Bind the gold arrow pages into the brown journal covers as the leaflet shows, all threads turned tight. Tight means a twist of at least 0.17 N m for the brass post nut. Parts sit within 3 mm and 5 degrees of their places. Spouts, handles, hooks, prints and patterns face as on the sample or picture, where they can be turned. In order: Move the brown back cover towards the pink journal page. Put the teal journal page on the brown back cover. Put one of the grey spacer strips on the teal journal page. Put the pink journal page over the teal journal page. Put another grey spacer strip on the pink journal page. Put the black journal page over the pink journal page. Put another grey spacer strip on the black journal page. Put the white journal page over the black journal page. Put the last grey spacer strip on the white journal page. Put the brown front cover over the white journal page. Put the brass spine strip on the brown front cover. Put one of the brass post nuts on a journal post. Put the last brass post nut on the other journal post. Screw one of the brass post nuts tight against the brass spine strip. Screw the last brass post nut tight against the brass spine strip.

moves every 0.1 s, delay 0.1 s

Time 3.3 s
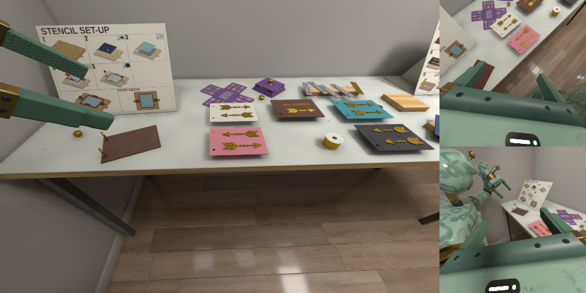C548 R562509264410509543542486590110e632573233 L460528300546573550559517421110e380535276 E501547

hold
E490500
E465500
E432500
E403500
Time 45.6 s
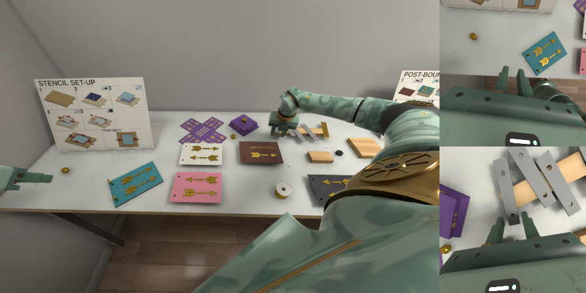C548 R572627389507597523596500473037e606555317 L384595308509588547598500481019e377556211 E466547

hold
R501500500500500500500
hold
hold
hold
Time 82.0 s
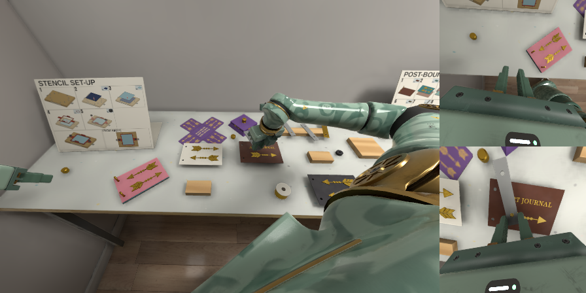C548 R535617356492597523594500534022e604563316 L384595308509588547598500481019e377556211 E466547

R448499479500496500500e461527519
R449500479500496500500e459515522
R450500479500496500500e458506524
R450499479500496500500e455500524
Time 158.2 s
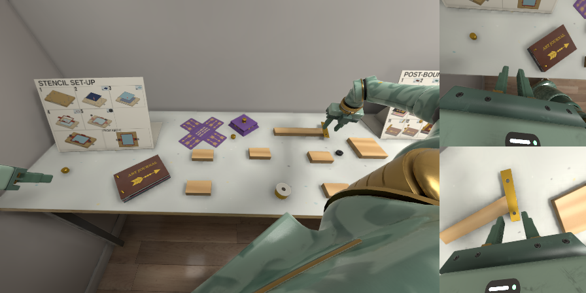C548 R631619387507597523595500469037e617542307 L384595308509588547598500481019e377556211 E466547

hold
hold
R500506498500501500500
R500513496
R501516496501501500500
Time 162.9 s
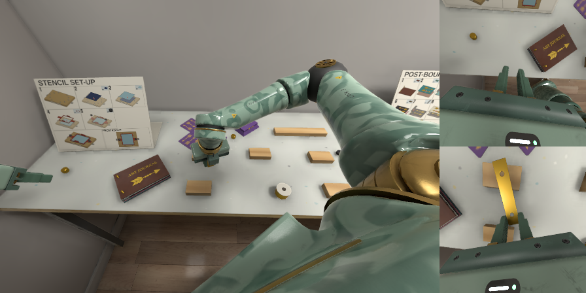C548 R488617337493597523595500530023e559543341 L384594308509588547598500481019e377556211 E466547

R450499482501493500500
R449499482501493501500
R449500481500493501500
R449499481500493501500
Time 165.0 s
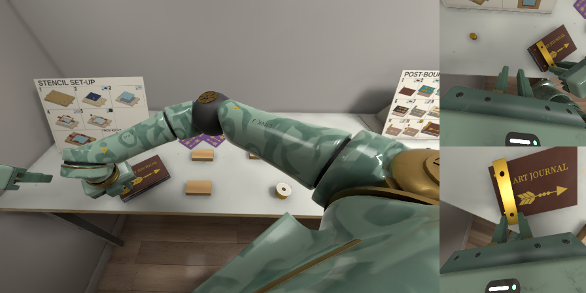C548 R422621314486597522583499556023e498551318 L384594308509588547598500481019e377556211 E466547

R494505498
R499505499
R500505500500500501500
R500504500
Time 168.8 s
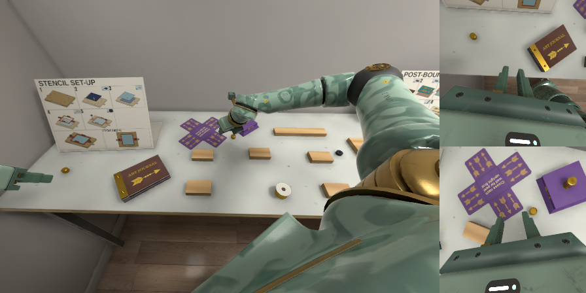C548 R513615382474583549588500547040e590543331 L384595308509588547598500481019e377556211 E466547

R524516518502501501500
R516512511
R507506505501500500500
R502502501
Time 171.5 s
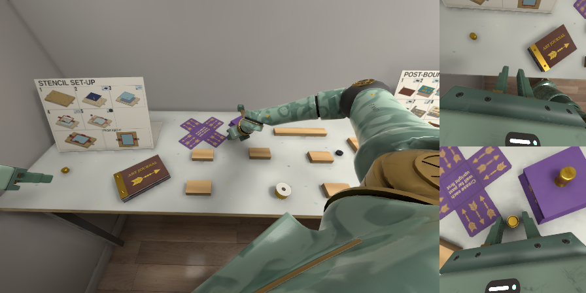C548 R519632391473582551589500546039e588550332 L384595308509588547598500481019e377556211 E466547

hold
hold
R500499499500500500461
R500498499
hold
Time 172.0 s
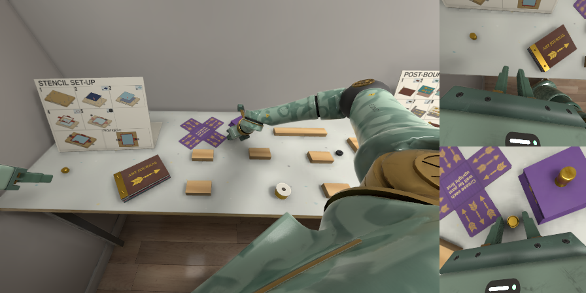C548 R519632391473582551589500546022e588550332 L384595308509588547598500481019e377556211 E466547

hold
hold
R500491500
R500483500
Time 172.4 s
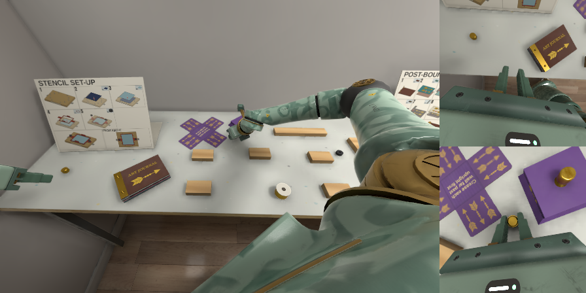C548 R519630391473582551589500546021e588550332 L384595308509588547598500481019e377556211 E466547

R500474500
R500468500
R501465500
R500468500
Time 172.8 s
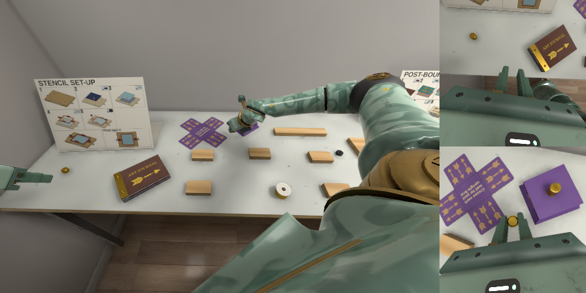C548 R519618391473582551589500546021e592545330 L384595308509588547598500481019e377556211 E466547

R500474500
R500482500
R500491499
hold
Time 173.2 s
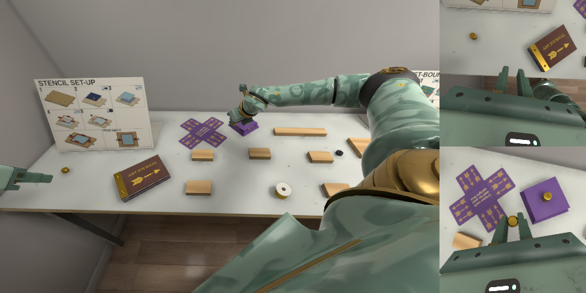C548 R519610391473582551589501546021e594543329 L384595308509588547598500481019e377556211 E466547

hold
hold
B501501498
B505505492
B510510483
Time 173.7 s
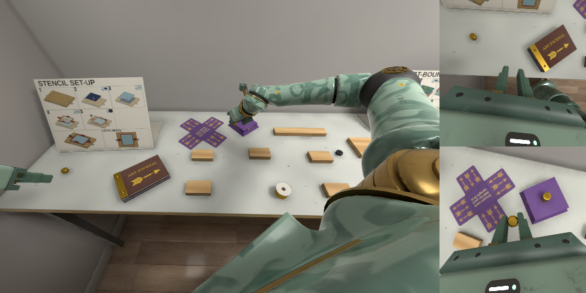C548 R519610391473582551589501546021e593543329 L384594308509588547598500481019e376556211 E466547

B515515474
B519519466
B522522461
B524524458
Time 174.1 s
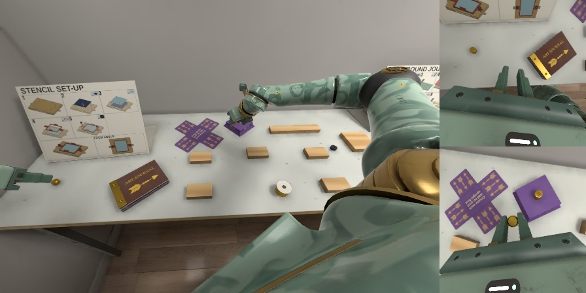C548 R519610391473582551589501546021e594543329 L384595308509588547598500481019e377556211 E466547

B525525457
B525524458
B523522460
B519519465
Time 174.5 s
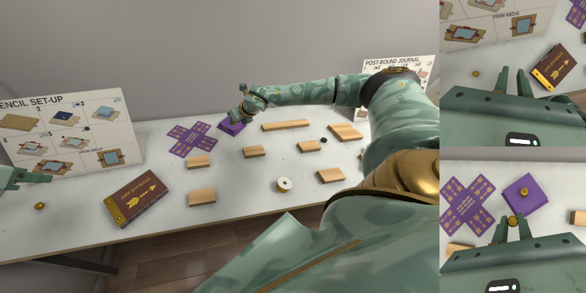C548 R519610391473582551589500546021e594543329 L384595308509588547598500481019e377556211 E466547

B515516473
B511511481
B506506490
hold
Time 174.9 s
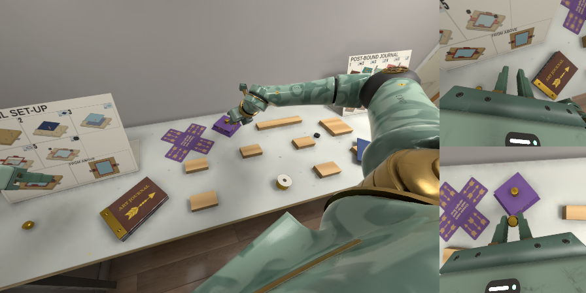C548 R520610391473582551589500546021e594542329 L384595308509588547598500481019e377556211 E466547

hold
hold
hold
hold
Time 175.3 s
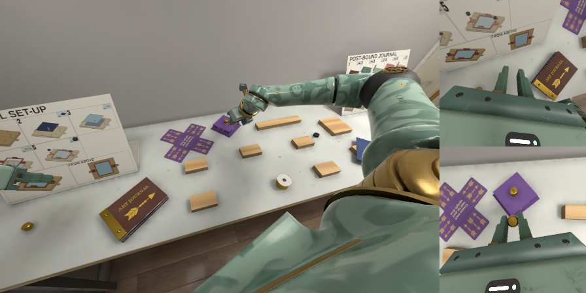C548 R519610391473582551589501546021e594543329 L384595308509588547598500481019e377556211 E466547

hold
R499499498 L501499498
R493500493500497500500 L503499492
R485500486500492500500 L505500483500501500503
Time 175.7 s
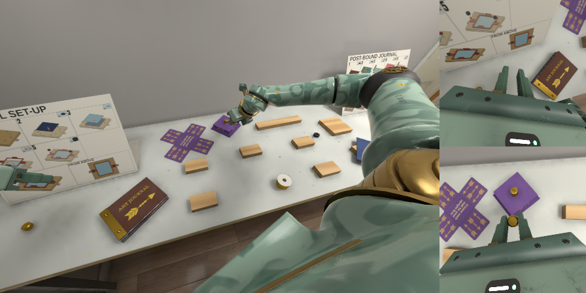C548 R518610389472582551588501547021e593543329 L384595307509588547598500481019e377556210 E466547

R474500477500487500500 L508500473500503500500
R467500470500484500500 L511500464500503500503
R462500467500483500500 L512500458500503500500
R461500466500482501500 L513500456500504500504
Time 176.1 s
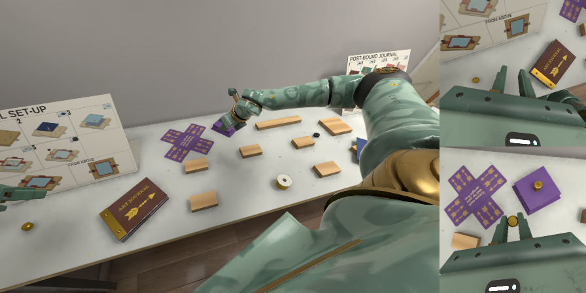C548 R505610378463582544576500565021e590543331 L388595293510588547597501478025e375555196 E466547

R461500465500481501500e482498509 L514500455499504500500
R462500464500481500500 L514500455499504500500
R462499465499481500500 L513500459
R462500465499481500500 L511500465500503499500
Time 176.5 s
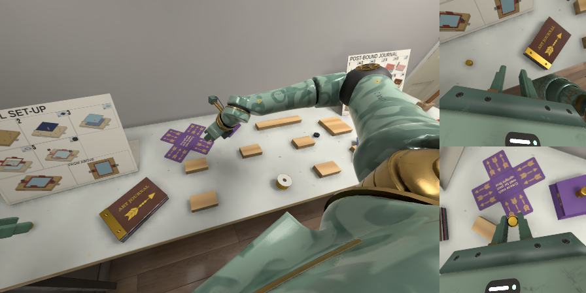C548 R488610364452582531555500584021e582543336 L394595274512588546596501473029e376551178 E466547

R462500465500481500500 L508500474
R462500464500482500500 L506500482499502500500
R462500464500482501500e469498508 L503500491
R463500465500481501500
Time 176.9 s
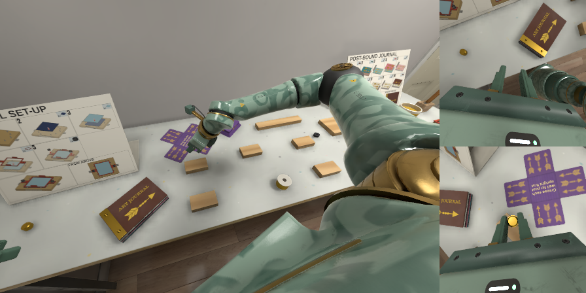C548 R471611349445582517530500595021e569544339 L396595266513588545596501470029e378547170 E466547

R463500466500481500500 L500500499
R463500465499481500500
R463500464499481500500
R464500464500482500500
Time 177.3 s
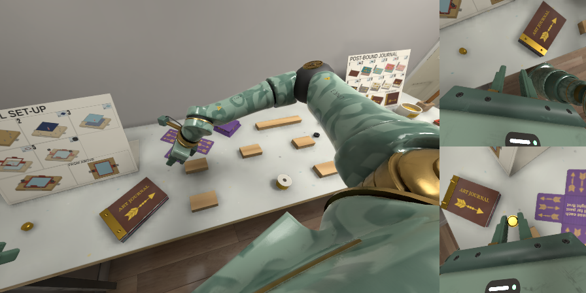C548 R454611334443582501502501600021e554544341 L396595266514588545595500470029e378547170 E466547

R464500465500482500500
R464500465500481501500e459500495
R464500465500481501500
R464500465500482500500
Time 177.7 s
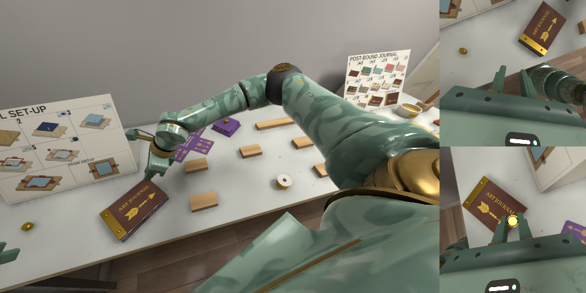C548 R438612319444582485475500597021e536545339 L396595266514588545595500470029e378547170 E466547

R464501465500482500500
R465502465500482501500
R467505468500483501500
R472508472500485500500
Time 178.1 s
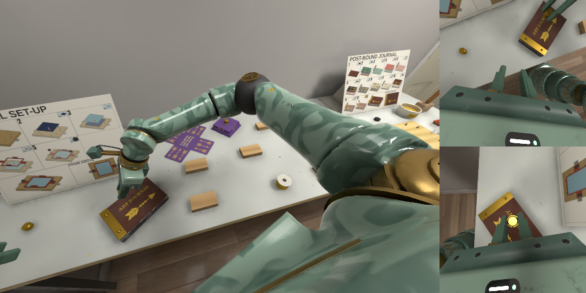C548 R423613305450582471450501587021e518549333 L396595266514588545595500470029e378547170 E466547

R482511481500490500500
R491512491500495501500
R498508497500498501500
R500502499
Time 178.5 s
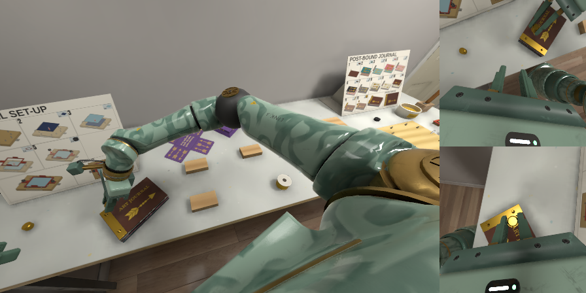C548 R417618299453582466442501581021e511553328 L396595266514588545595500470029e378547170 E466547

hold
hold
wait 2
R497500498
R493502495
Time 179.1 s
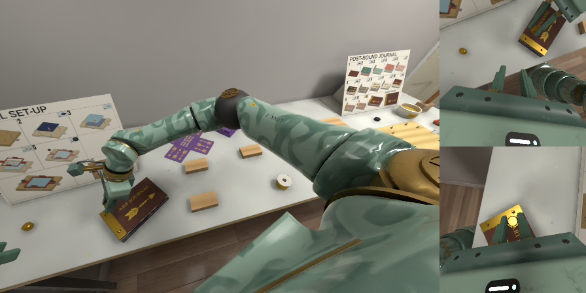C548 R417618299453582466442500581021e511553328 L396595266514588545595500470029e378547170 E466547

R490503492
R490503492
R492504494
R495504496
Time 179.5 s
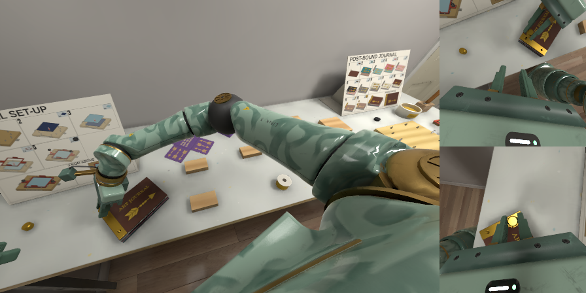C548 R412620296453582466442501581021e507555325 L396595266514588545595500470029e378547170 E466547

R498503498
hold
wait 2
R500500500
R500502500
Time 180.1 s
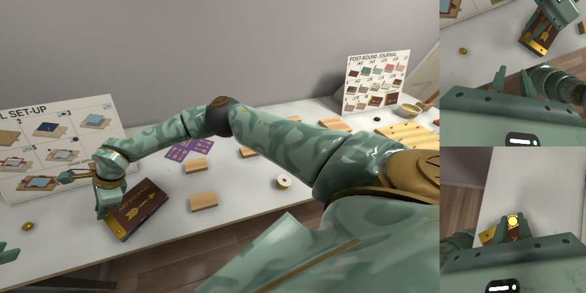C548 R412621296453582466442500581021e506556324 L396595266514588545595500470029e378547170 E466547

R500504499
R500504499
R500504499
R500504499
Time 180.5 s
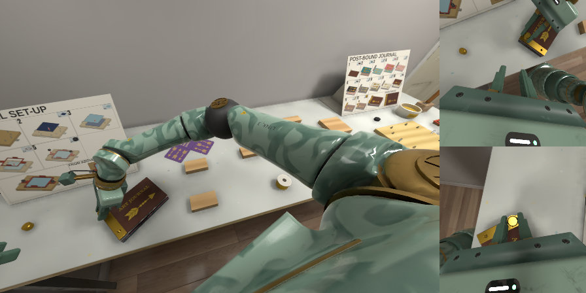C548 R412622296453582466442500581021e506557323 L396595266514588545595500470029e378547170 E466547

R500505500
R500504500
R500503500
R500499500
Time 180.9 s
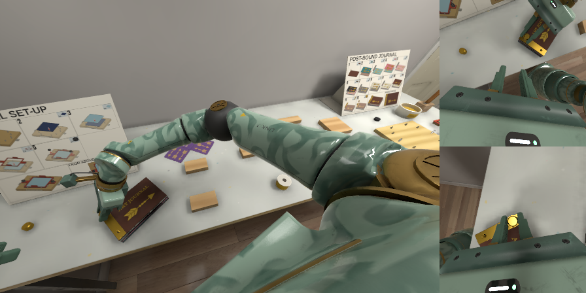C548 R411624296453582466442500581021e505558323 L396595266514588545595500470029e378547170 E466547

hold
hold
hold
hold
hold
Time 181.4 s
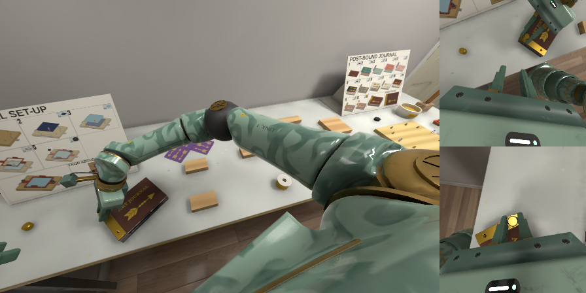C548 R411624296453582466442500581021e505558323 L396595266514588545595500470029e378547170 E466547

R501500500500500500515
hold
hold
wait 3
R500491500 L497502502499496499500
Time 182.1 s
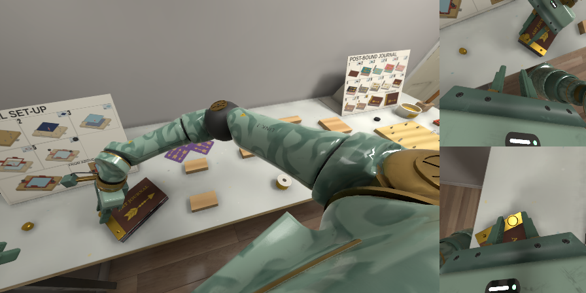C548 R412624296453582466442500581036e505558323 L396595266514588545595500470029e378547170 E466547

R502483501 L494504504498490498500
R510480506499497502500 L490506506497484497500
R520482512496495503497 L486508508496480496500
R529487520494493505500 L485510510496478496500
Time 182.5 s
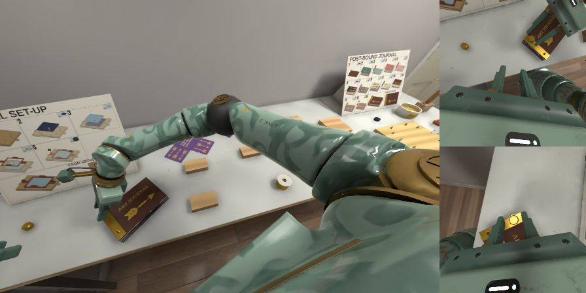C548 R414618297453580464440500580036e511554328 L393597268509590544599496487029e378550174 E466547

R535494524493491507500 L484510510496476496503
R537500526493490507500 L484510509495476496500
R537503525493490507497 L484510509495476495500
R533507522493490506500 L484511509495476495500
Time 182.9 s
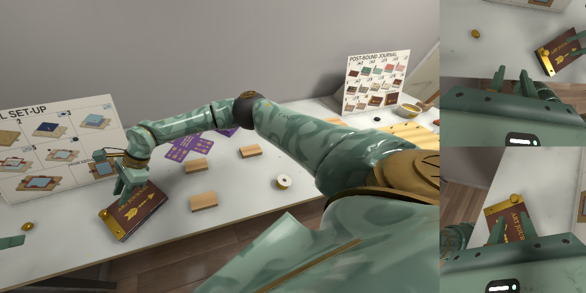C548 R429615308451572452430500572030e528560335 L386602272501592539597490522032e376554180 E466547

R527511519494492505500 L485511509495476496500
R520511513496495504500 L485510509495476496500
R514509508498496502500 L484510509495476496504
R507504504499498501500 L484510508496476496500
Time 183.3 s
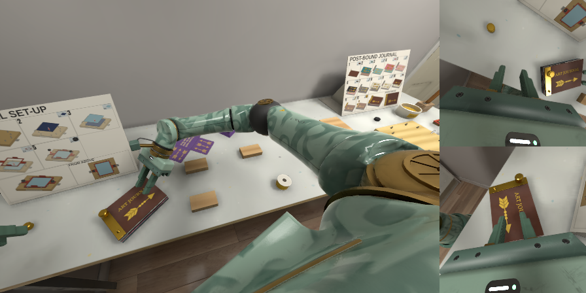C548 R440620315451565442423500564030e535565335 L379607277495595530582486556034e376558189 E466547

L485510508496476496500
R500500500 L485510508495476495500
L485510509495476495500
L486510509495476496500
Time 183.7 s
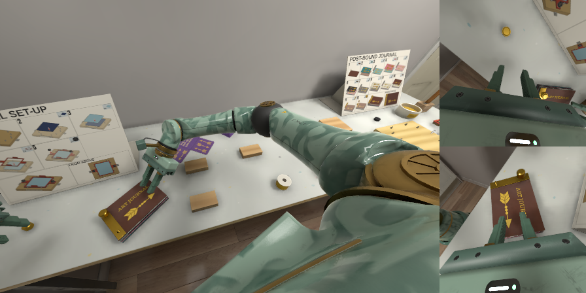C548 R441621316451564441423500563030e535566335 L372612280493597521555486582036e377561198 E466547

L486510508495476496503
L486510508495476496500
L486510508496476496500
L486510509496476496500
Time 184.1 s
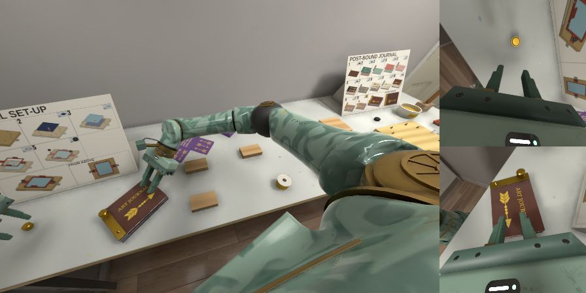C548 R441621316451564441423500563030e535566335 L366616284494599511522491597039e378563208 E466547

L486510509495477496500
L487509508495479496500
L489508507496481496500
L492505505498485497500e503495516
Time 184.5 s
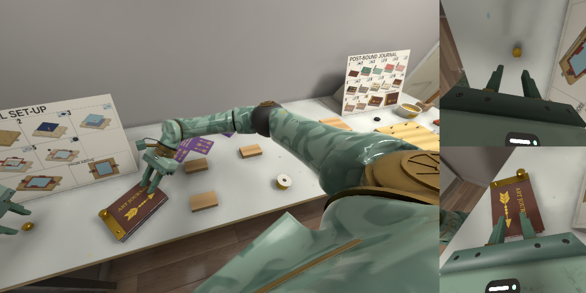C548 R441621316451565441423500563030e535565335 L360621288498600502488498599039e381563218 E466547

L495503503499489499500e501495511
L497501501499495500500e501497506
hold
L500499500
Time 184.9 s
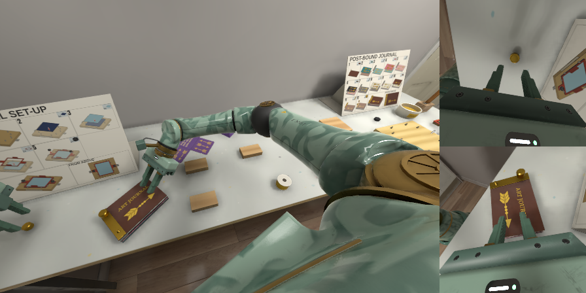C548 R441621316451564441423500563030e535566335 L358622290500600500475500597039e382562222 E466547

hold
hold
L494503498
L488507496
L487510496501499500500
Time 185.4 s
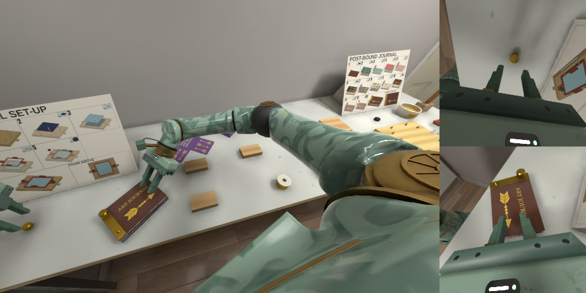C548 R441621316451564441423500563030e535566335 L356623289500600500476500597039e382562222 E466547

L489512496
L494513497
L498512499
L500507500
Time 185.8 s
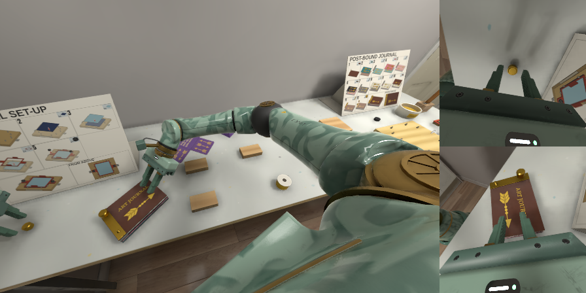C548 R441621316451564441423500563030e535566335 L352629288500600501475500597039e383564223 E466547

hold
hold
hold
L501501500
L501503500
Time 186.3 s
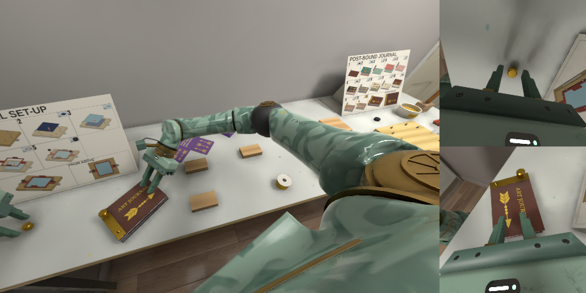C548 R441621316451564441423500563030e535566335 L352630288500600501475499597039e383565223 E466547

L501504499
L500505499
L500505500
L501505500
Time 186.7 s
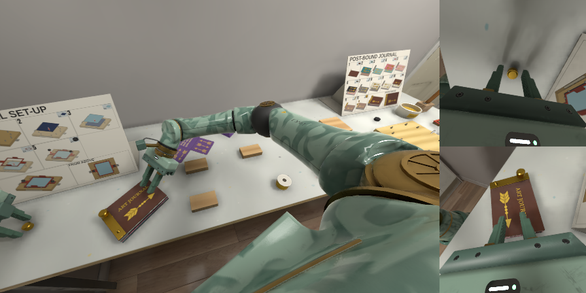C548 R441621316451564441423500563030e535566335 L352632288500600501475499597039e384566224 E466547

L501505500
L501505500
L500505500
L500505499
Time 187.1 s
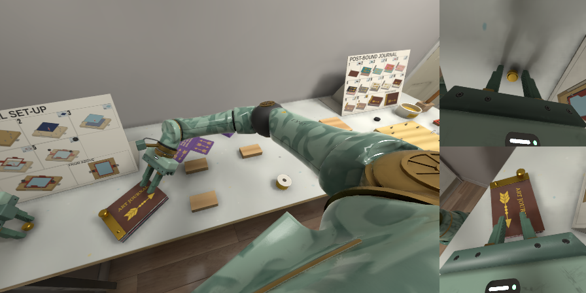C548 R441621316451564441423500563030e535566335 L352634288500600501475499597039e384567224 E466547

L501504499
L500499500
hold
hold
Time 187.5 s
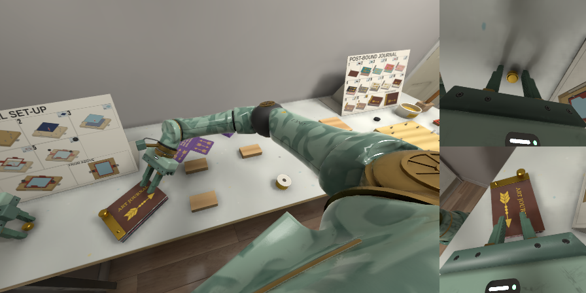C548 R441621316451564441423500563030e535566335 L352635288500600500475500597039e385567224 E466547

hold
hold
L500500499
L500499499500500500461
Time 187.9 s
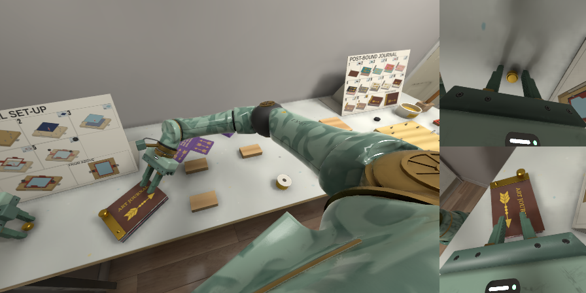C548 R441621316451564441423500563030e535566335 L352635288500600501475499597039e384567224 E466547

L501498499
hold
hold
L500499500
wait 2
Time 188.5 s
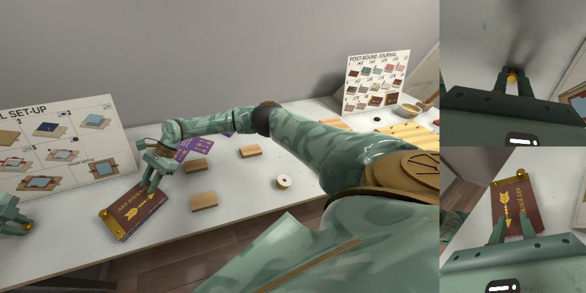C548 R441621316451564441423500563030e535566335 L352634288500600501475500597021e384567224 E466547

hold
L501488500
L503477500
L512470499500497500500
L525470498500493500500
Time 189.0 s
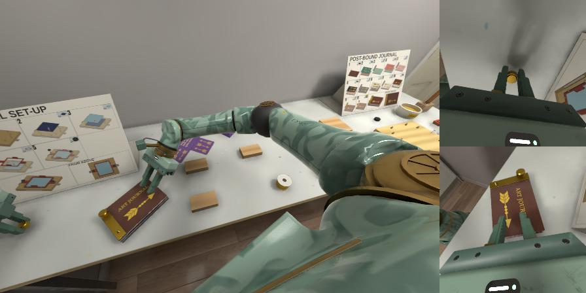C548 R441621316451564441423500563030e535566335 L353628288500600501474499597021e382563221 E466547

L540475498500489500500
L550482498500485500500
L555487498499484499500
L556491497499484499500e499501495
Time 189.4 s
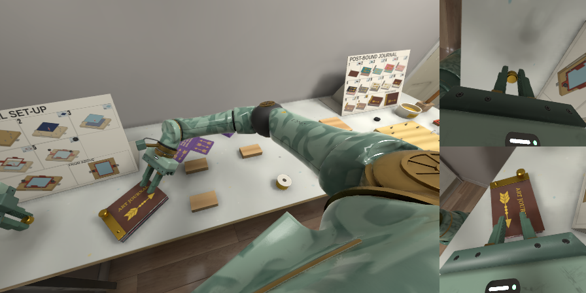C548 R441621316451564441423500563030e535566335 L371619287498600501457498590021e380563215 E466547

L556495497500484499500e500502499
L557497497500484499500e501502503
L557499498500484499500e504504508
L557500498500483499500e505503512
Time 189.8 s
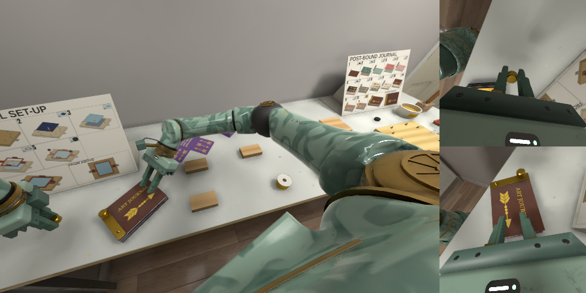C548 R441620316451564441423500563030e536565335 L394616286499600500438499578021e380564215 E466547

L558501497500483499500e506504515
L556500498500484499500e507503519
L552500498500485499500e509506520
L547501498500487499500
